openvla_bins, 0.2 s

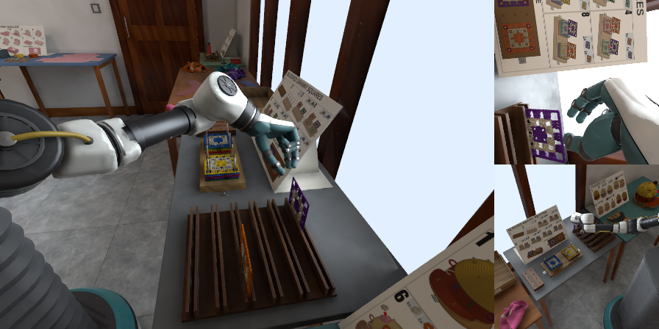R 90 4 539, 41 90 12, 72 -41 56, 20, tips 15 30 124, 24 65 125, 6 64 125, -10 40 66, -22 39 60. Base. Camera 445, 3 -83 -56

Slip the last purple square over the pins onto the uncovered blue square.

143 141 119 156 164 158 53 128 128 128 128 128 128 128 128 128 128 128 128 128 128 128 128 128 128
